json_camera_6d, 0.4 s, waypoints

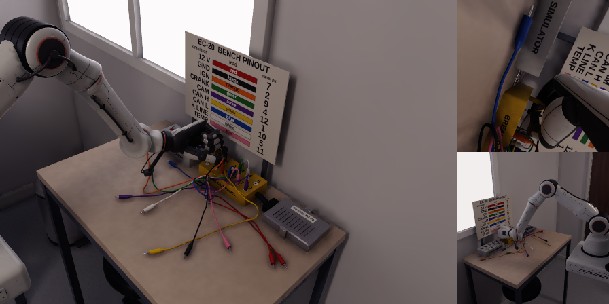R -6 20 1218, 91 42 0, 25 -53 81, 0, tips 21 60 154, 26 84 158, 9 64 89, -14 61 79, -32 59 72. Base. Camera 778, 6 -82 -57
{"arm": {"position": [-0.006, 0.020, 1.218], "rotation": [-0.342, 0.733, 0.588, 0.249, -0.533, 0.809], "gripper": 0.000, "thumb": [0.021, 0.060, 0.154], "index": [0.026, 0.084, 0.158], "middle": [0.009, 0.064, 0.089], "ring": [-0.014, 0.061, 0.079], "little": [-0.032, 0.059, 0.072]}, "base": [0.000, 0.000, 0.000]}

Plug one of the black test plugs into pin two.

{"arm": {"position": [-0.008, 0.027, 1.220], "rotation": [-0.343, 0.738, 0.581, 0.248, -0.525, 0.814], "gripper": 0.000, "thumb": [0.029, 0.086, 0.139], "index": [0.031, 0.058, 0.141], "middle": [0.009, 0.064, 0.088], "ring": [-0.015, 0.062, 0.078], "little": [-0.031, 0.059, 0.072]}, "base": [0.000, 0.000, 0.000]}
